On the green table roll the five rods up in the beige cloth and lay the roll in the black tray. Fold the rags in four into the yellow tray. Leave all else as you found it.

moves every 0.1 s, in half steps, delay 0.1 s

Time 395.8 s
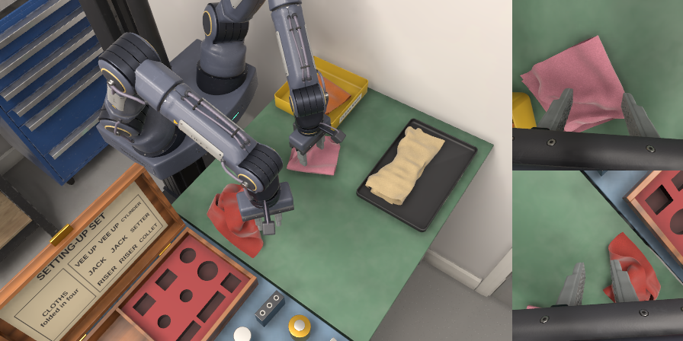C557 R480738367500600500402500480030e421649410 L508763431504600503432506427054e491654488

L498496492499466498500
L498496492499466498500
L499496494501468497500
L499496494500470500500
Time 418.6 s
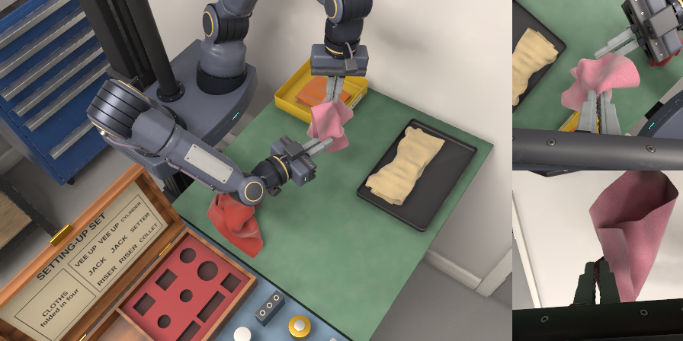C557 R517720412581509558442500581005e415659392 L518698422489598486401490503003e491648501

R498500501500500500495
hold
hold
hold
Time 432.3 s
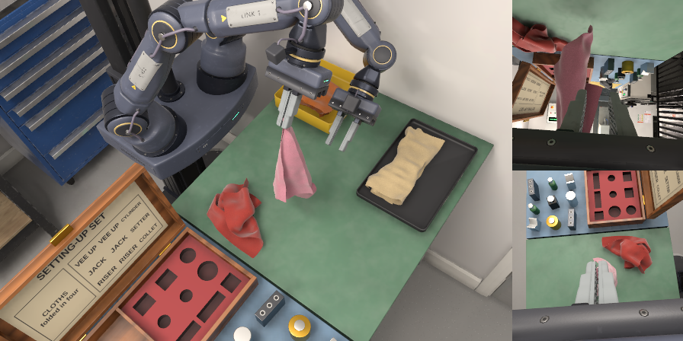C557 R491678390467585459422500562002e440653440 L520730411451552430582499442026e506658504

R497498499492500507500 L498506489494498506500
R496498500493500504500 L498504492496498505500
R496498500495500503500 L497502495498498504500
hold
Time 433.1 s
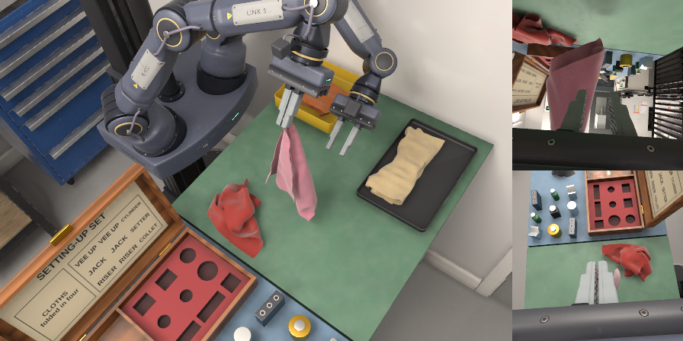C557 R491678390464582455422500562002e441654442 L520731410450547427583500444026e508660504

hold
hold
hold
hold
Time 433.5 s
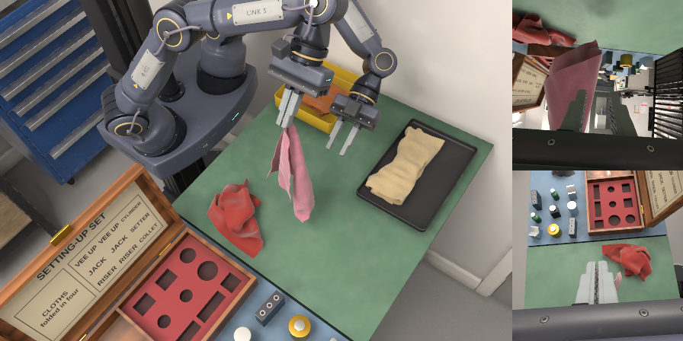C557 R491678390464582455422500562002e441654442 L520731410450547427583500444026e508660504

hold
hold
hold
hold
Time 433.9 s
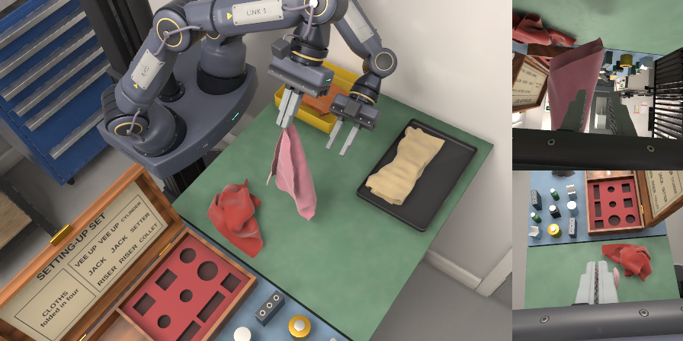C557 R491678390464582455422500562002e441654442 L520731410450547427583500444026e508660504

hold
hold
hold
hold
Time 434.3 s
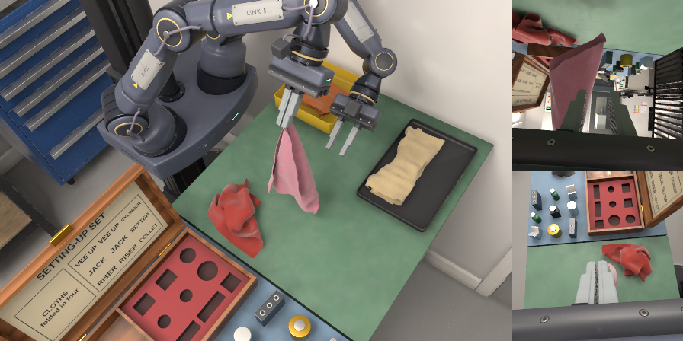C557 R491678390464582455422500562002e441654442 L520731410450547427583500444026e508660504

hold
hold
hold
hold
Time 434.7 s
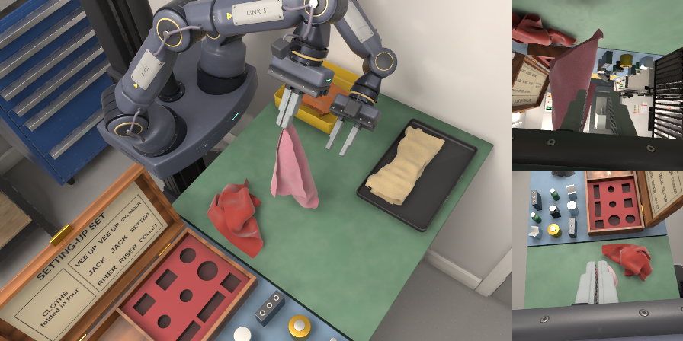C557 R491678390464582455422500562002e441654442 L520731410450547427583500444026e508660504

hold
R497498499500496500500
R497498499500492500500 L496500500
R496498500500486500500 L496500500498500501500
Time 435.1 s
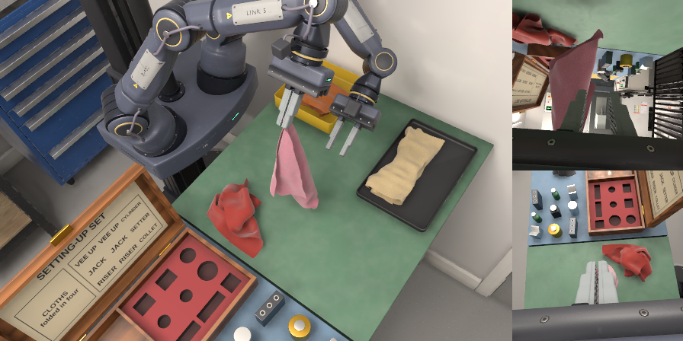C557 R491678390465582454421500561002e441653442 L520731410450547427583500444026e508660504

R496498500500482500500 L493500500497500502500
R497498502502478499500 L493500500497500502500
R498498501502478499500 L493502500497500502500
R497498499499476498500 L495500499497500502500
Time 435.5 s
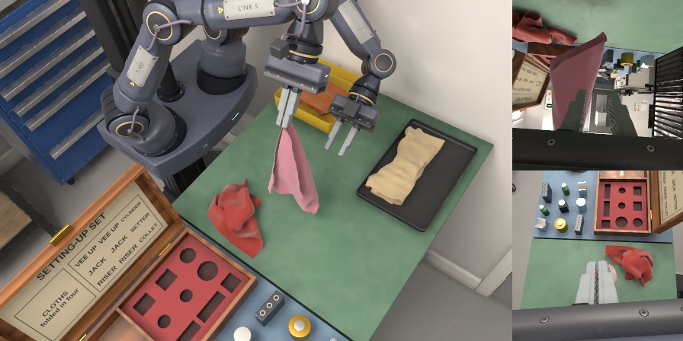C557 R491678390471582450413500550002e437650444 L519731410450545426583500444026e508661504

R497498499499476498500 L496500500497500502500
R497498502500476500500 L494500501497500502500
R497498502500476500500 L494502501497500502500
R496498500500478500500 L495502499497500502500
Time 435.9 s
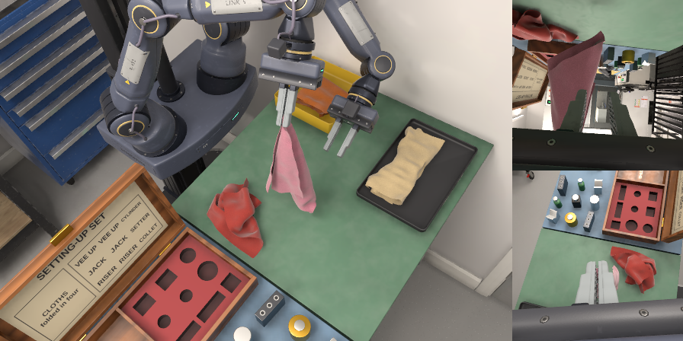C557 R491678390480582446406500535002e430646445 L518732410449542425583500444026e509661505

R498498501500478500500 L495500499497500502500
R497498499500476500500 L493500500497500502500
R498498501500476500500 L493500500497500502500
R497498502500476500500 L493502500497500502500
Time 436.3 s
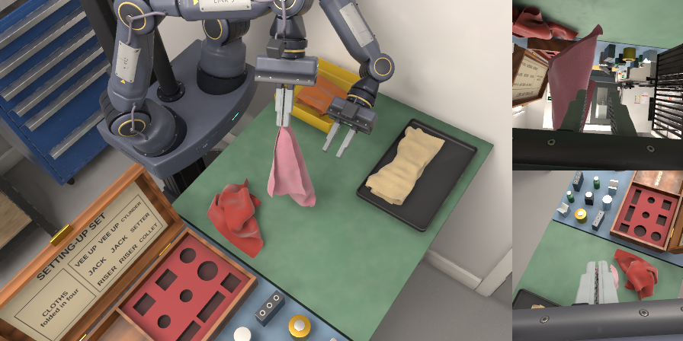C557 R491678390489582443402500519002e424643445 L518732409448539424583500444026e510662505

R496498500500476500500 L494502501497500502500
R497498499500476500500 L494502501497500502500
R497496499502476499500 L496500500495500503500
R498498501502478499500 L495500499
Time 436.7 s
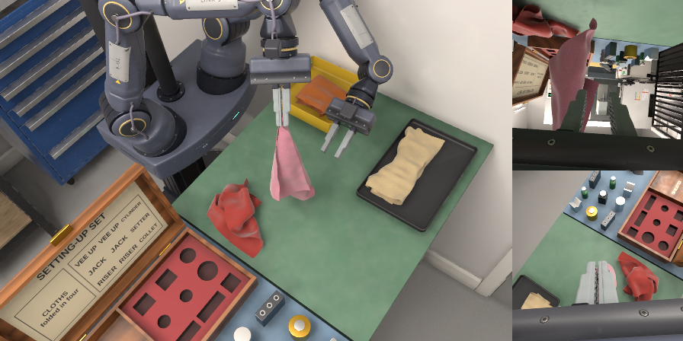C557 R491678390498582442400500502002e417640444 L517733409448537423583500444026e511663505

R497498502500478500500 L495502499497500502500
R497498502499476498500 L493500500497500502500
R497498502499476498500e471492494 L494502501497500502500
R497498499500476500500 L494500501497500502500
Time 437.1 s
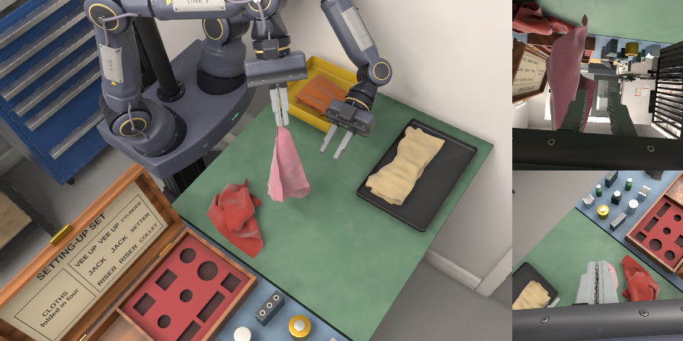C557 R491678390510582443401500484002e409637442 L516733409447533422583500444026e512664505

R497498499500476500500 L494502501497500502500
R497498499500476500500 L496500500497500502500
R497496502500476500500 L495500499497500502500
R497498502500478500500 L493500500497500502500
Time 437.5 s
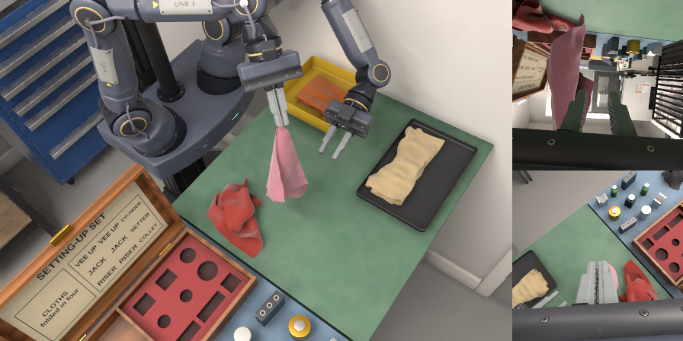C557 R491677390518582445405500469002e405637440 L515734409446531421583500444026e513665506

R498498501500478500500 L493502500497500502500
R497498499500476500500 L496502500497500502500
R498498501500476500500 L496502500497500502500
R497498502502476499500 L494500501497500502500
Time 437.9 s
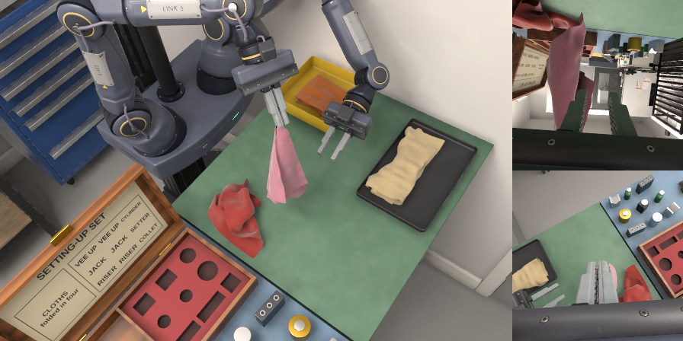C557 R491677390526582449411500454002e400636437 L515734409446528421583500444026e514666506

R497498502502476499500 L493500500495500503500
R496498500500476500500 L493500500
R498498501500478500500 L494502501497500502500
R498498501500478500500 L496500500497500502500
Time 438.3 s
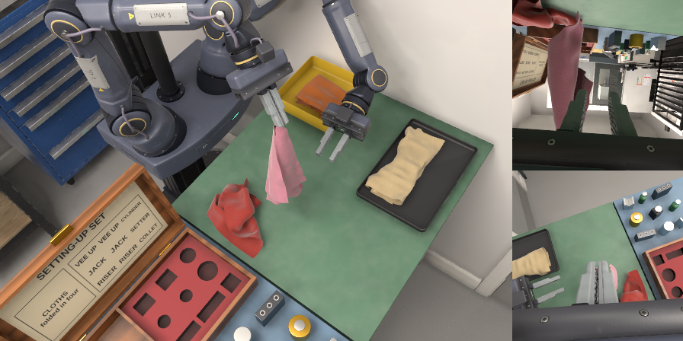C557 R491677390534582454420500440002e395636433 L514735409445525420583500444026e515668506

R498498501500476500500 L496502500497500502500
R497498502500476500500 L496500500497500502500
R497496502500480500500 L494500501497500502500
R498498501500484500500 L496500500
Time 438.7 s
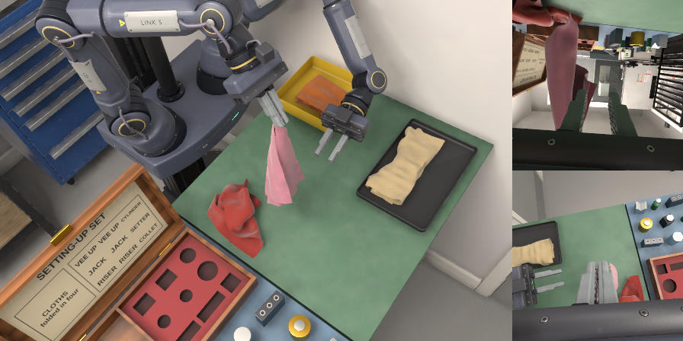C557 R491677390542582461432500427002e390636430 L513735409445522419583500444026e516669506

R498498501500490500500 L496500500498500501500
R497498499499494498500
hold
hold
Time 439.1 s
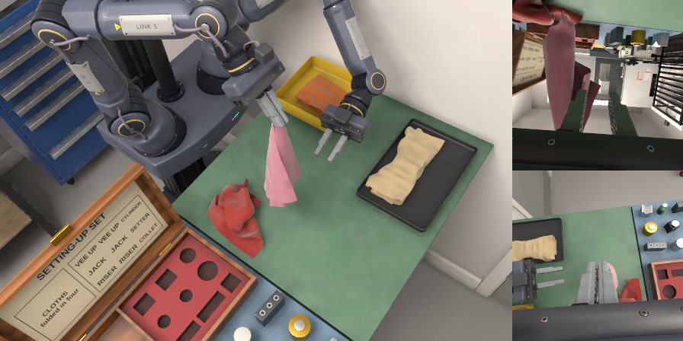C557 R491677390544582463436500424002e389636429 L513735409445521419583500444026e517669506

hold
hold
hold
hold
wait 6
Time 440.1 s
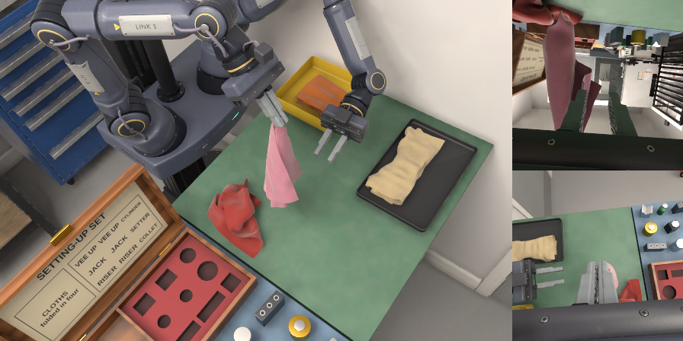C557 R491677390544582463435500424002e389636429 L513735409445521419583500444026e517669506

hold
hold
hold
hold
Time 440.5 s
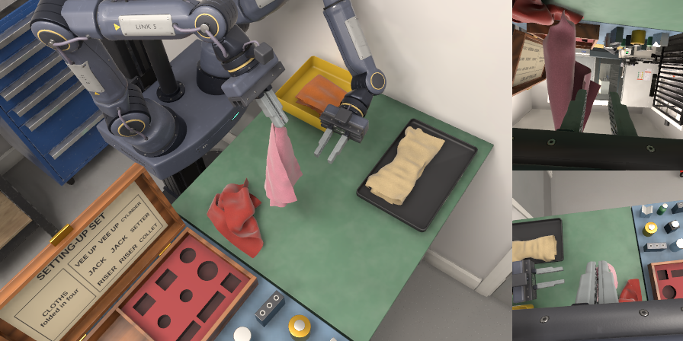C557 R491677390544582463435500424002e389636429 L513735409445521419583500444026e517669506

hold
hold
hold
hold
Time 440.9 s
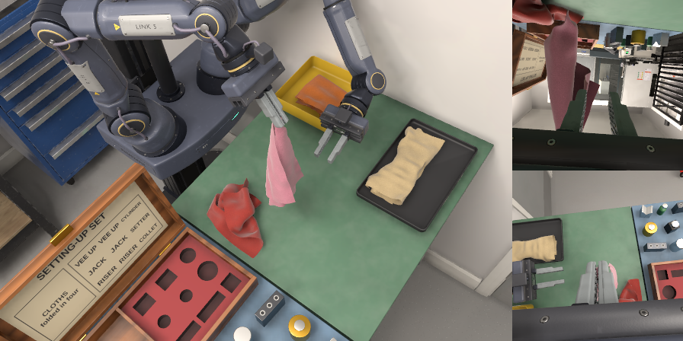C557 R491677390544582463435500424002e389636429 L513735409445521419583500444026e517669506

hold
hold
hold
L493498497
L487498494
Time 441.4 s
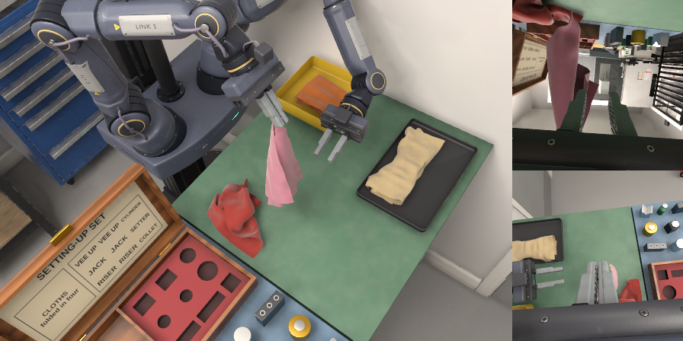C557 R491677390544582463435500424002e389636429 L513735409445521419583500444026e517669506

L477498486
L471496480
L467496476
L467496476500500500497
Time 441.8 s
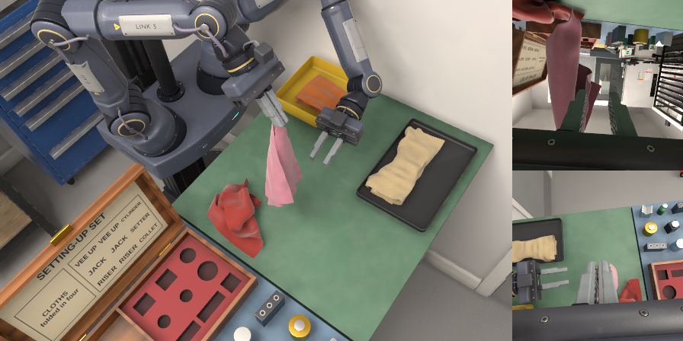C557 R491677390544582463435500424002e389636429 L509735406445521419583500444026e516669505

L467498476
L472498477
L476500479
L482502483
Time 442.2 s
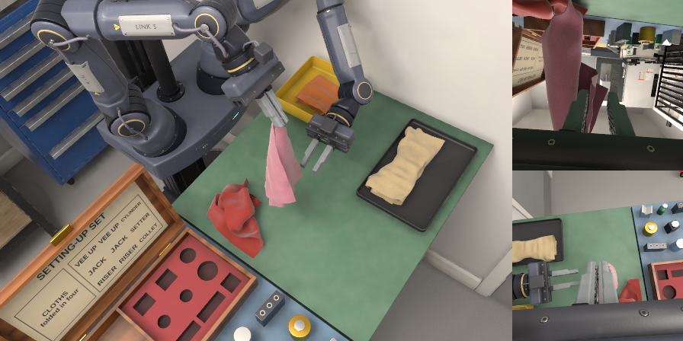C557 R491677390544582463435500424002e389636429 L503735401445521419583500444023e515669502

L485504483
L484502482
L484502482
L485502483
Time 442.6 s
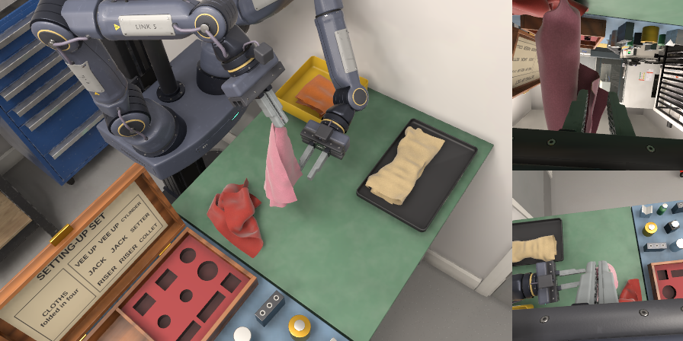C557 R491677390544582463435500424002e389636429 L500736397445521419583500444023e515670499

L490502487
L493500492
hold
hold
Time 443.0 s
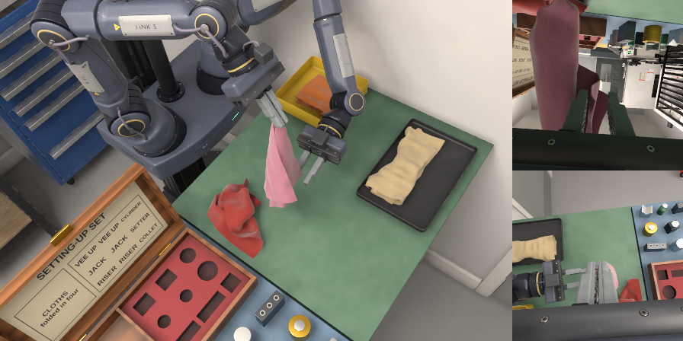C557 R491677390544582463435500424002e389636429 L498736394445521419583500444023e515671497

hold
L498498501500500500496
hold
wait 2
L498500504500500500495
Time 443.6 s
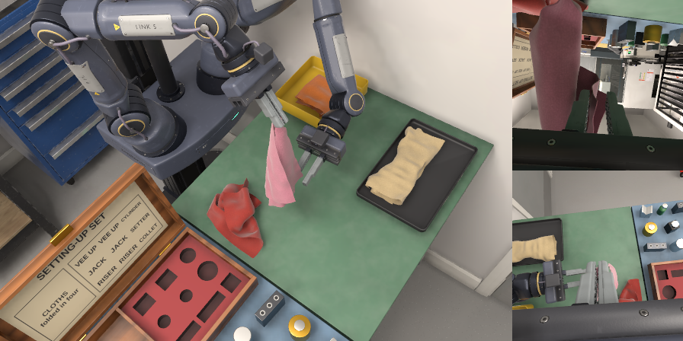C557 R491677390544582463435500424002e389636429 L498736394445521419583500444019e515671497

hold
hold
L498498501
L498498501500500500495
hold
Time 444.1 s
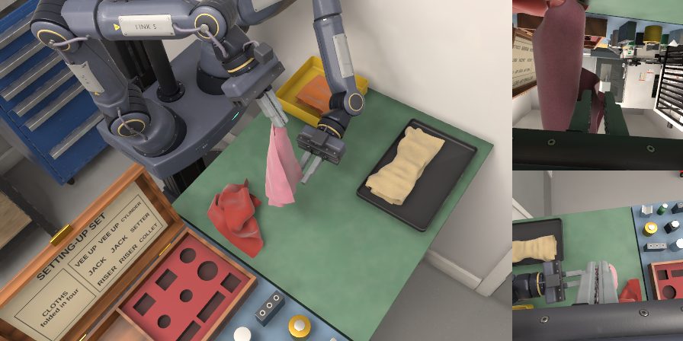C557 R491677390544582463435500424002e389636429 L497736394445521419583500444014e515671497

L497498502
hold
L498498501500500500497
L498498501
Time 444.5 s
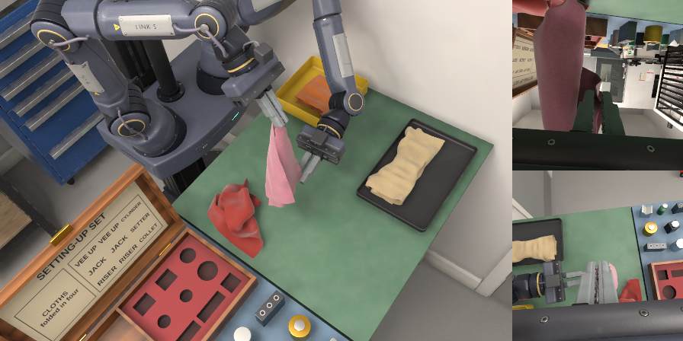C557 R491677390544582463435500424002e389636429 L497736394445521419583500444009e515670497

L497498502500500500505
hold
hold
L498500501500500500495
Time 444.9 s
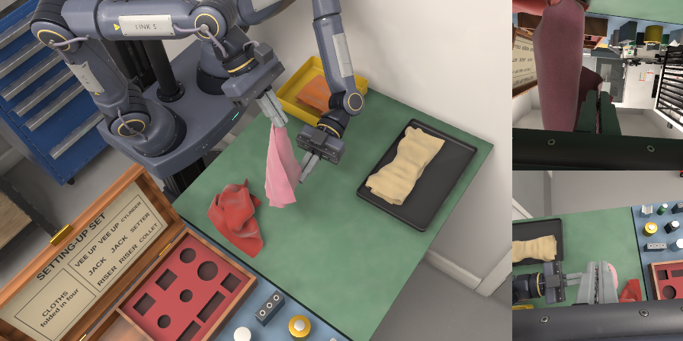C557 R491677390544582463435500424002e389636429 L497736394445521419583500444005e515670497

hold
hold
hold
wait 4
R497498499503504501500 L503494505501500497500
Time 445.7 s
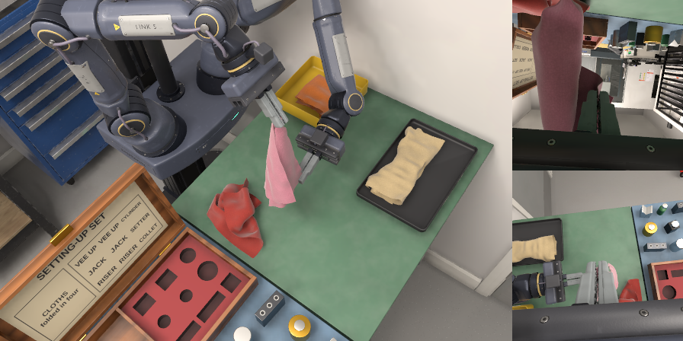C557 R491677390544582463435500424002e389636429 L497736394445521419583501444002e515670497

R495498496505510501500 L508490509504500495500
R494498490510518501500 L514484515511500491500
R493498485512524500500 L519480519514502489500
R492498479513528502500 L525476522516502488500
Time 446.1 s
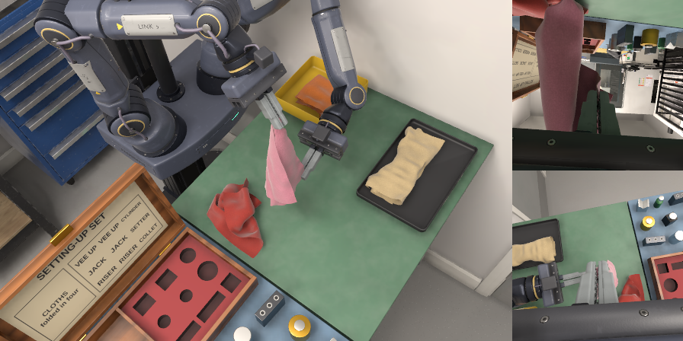C557 R491677388540584463429503430002e391636430 L499734396446527421583500444002e513667498

R492500479513530502500 L526476524518502487500
R492502479514530501500 L526476524520500486500
R491502482514530501500 L526474524520500486500
R494504483517532501500 L527474526520502486500
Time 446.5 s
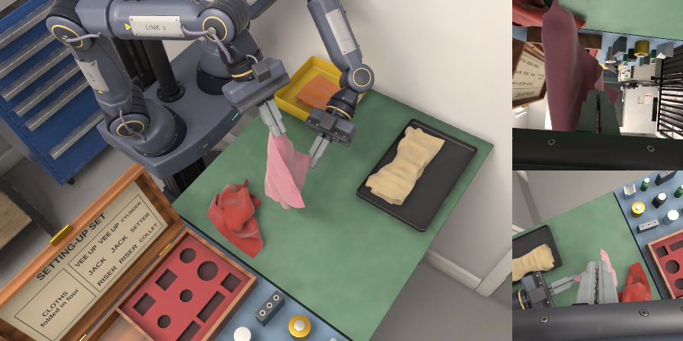C557 R489677384531588464414509449002e398637431 L506729401449544426582499443002e505658501

R495506484515532502500 L526474524520502486500
R497510483515530502500 L526476524518502487500
R496510486514530501500 L526476524518502487500
R498512489514530501500 L526476524518502487500
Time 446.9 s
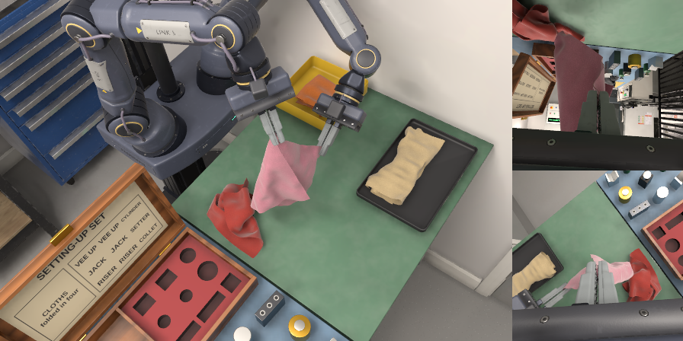C557 R489679380523592468406512467002e403637431 L511725406452556432581499442002e501654502

R501516490514532501500 L526474524520502486500
R501518490514530501500 L526474524518502484500
R502520492515532502500 L526474524518502484500
R503520493515530502500 L526474524520502486500
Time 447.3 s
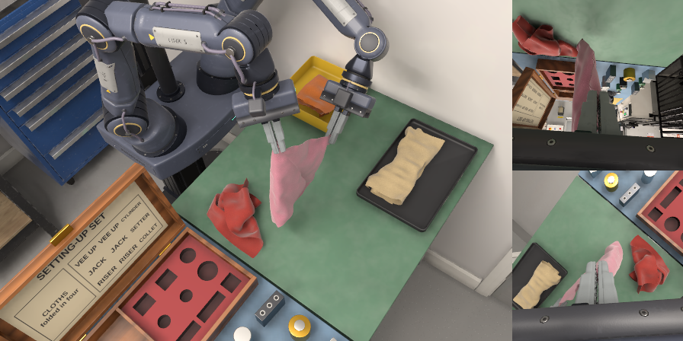C557 R489682378516595473401514490002e410639430 L517720410458569441580499441002e496651502

R505522497514530501500 L526476524518500487500
R506524499514532501500 L526474524518500487500
R507524500514530501500 L524474525518502487500
R510528501515530502500 L526476524520502486500
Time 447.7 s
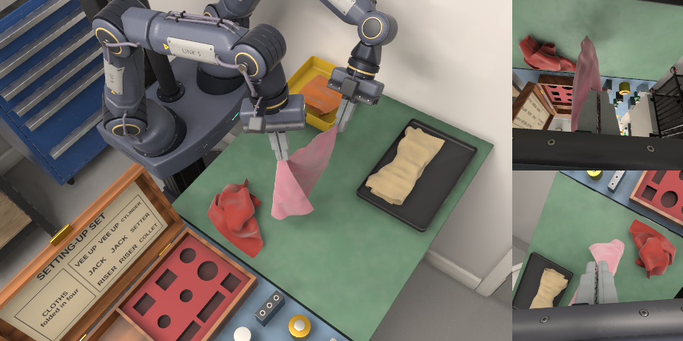C557 R491688377509598482402512516002e419642428 L523714416465581452580499440002e493649501

R513530502517530501500 L526476524520502486500
R512530504514532501500 L526476524518502487500
R513530506514532501500 L526474524518502487500
R516530511514530501500 L524474525520502486500
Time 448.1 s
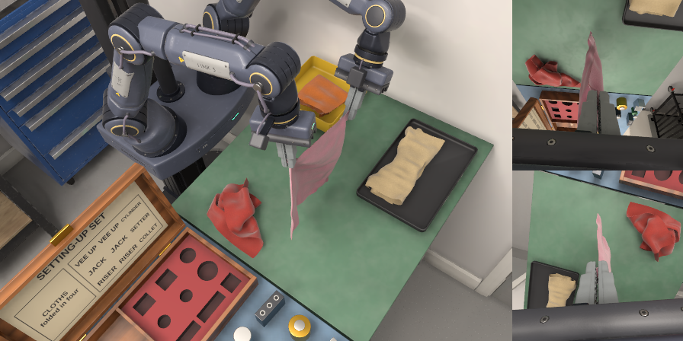C557 R494694378505599491408508538002e426646426 L529709420473589464579499439002e491649499

R518532510515530502500 L523476523520502486500
R516532511514530501500 L525478522518502487500
R515532510514528501500 L522478522516500488500
R511522507512520500500 L518484517513500490500
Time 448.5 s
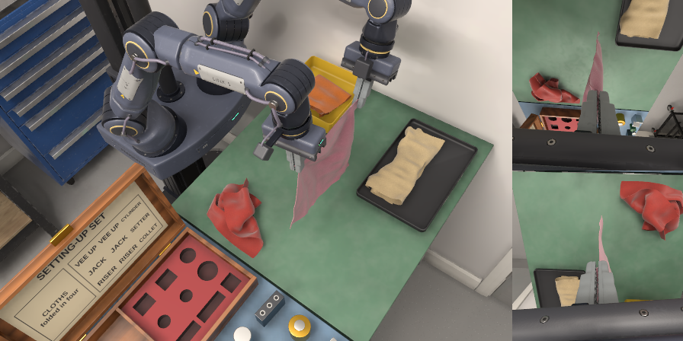C557 R498700379503600500417503555002e430649424 L534705424480595475579500438002e491650496

R506514506507514500500 L510488513508500493500
R502506503 L504494507505502497500
L500496504
hold
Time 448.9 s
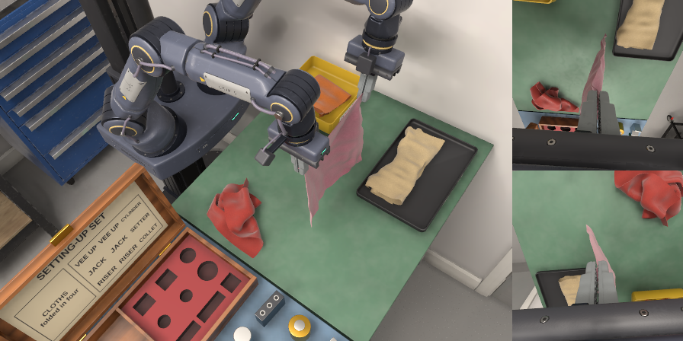C557 R499703380503600504422500562002e433651423 L536703426484597480578500438002e490651494

hold
hold
hold
hold
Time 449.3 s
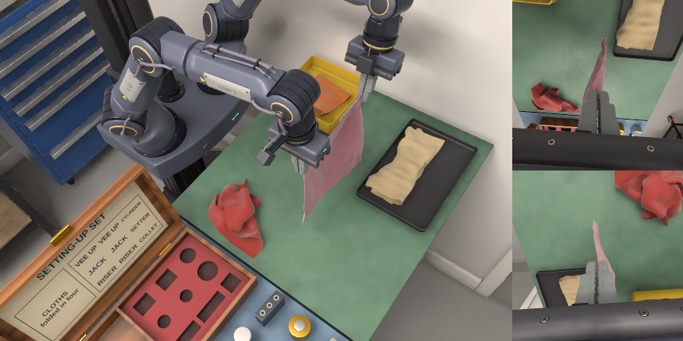C557 R499703380503600504422500562002e433651423 L536703426484597480578500438002e490651494

hold
hold
hold
hold
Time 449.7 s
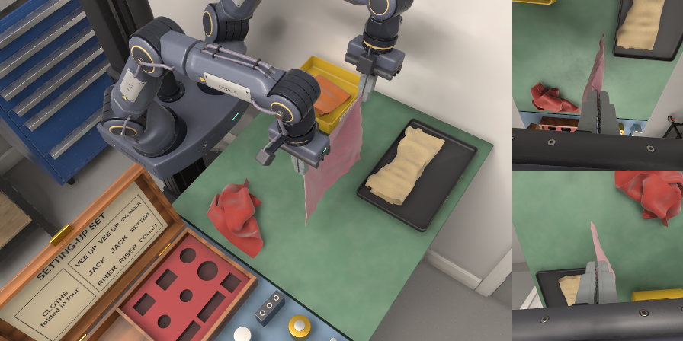C557 R499703380503600504422500562002e433651423 L536703426484597480578500438002e490651494

hold
hold
hold
hold
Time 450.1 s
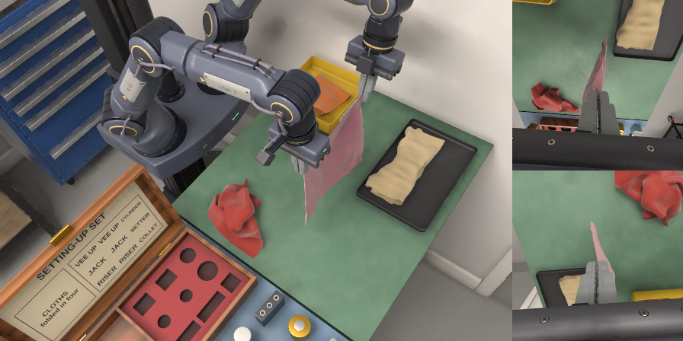C557 R499703380503600504422500562002e433651423 L536703426484597480578500438002e490651494

hold
hold
hold
hold
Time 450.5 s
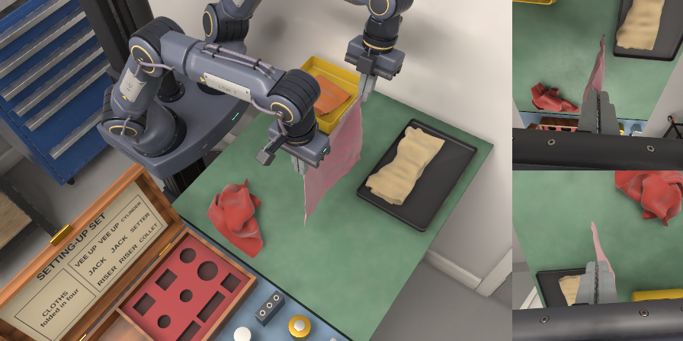C557 R499703380503600504422500562002e433651423 L536703426484597480578500438002e490651494

R502504499497500502500 L503502498
R507510496495500503500 L509508495
R517518490491500508500 L517520490
R521524485487500510500 L522526487
